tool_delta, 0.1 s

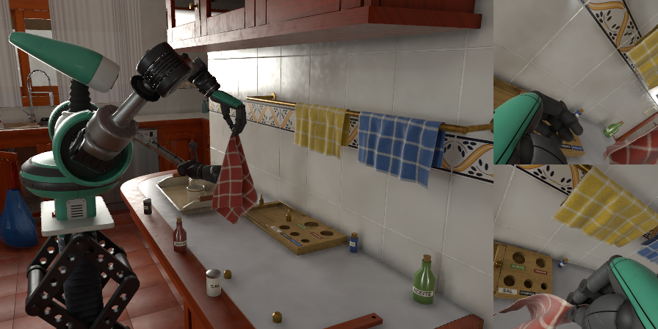R -42 202 1292, 5 100 0, 100 -5 1, 0, tips 13 50 123, 23 53 126, 3 53 126, -12 47 121, -28 49 109. L -70 397 1441, 36 9 -93, -93 0 -37, 36, tips 15 -21 124, 21 -72 125, 4 -72 125, -13 -73 122, -28 -75 109. Base. Camera 591, 0 23 97, 100 1 0

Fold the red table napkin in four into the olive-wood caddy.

R500500500500500492500t508533479i496475488m502487493r500500500l500500500 L500500500500500500501t500501500i500500500m500500500r500499500l500499500 B500500500
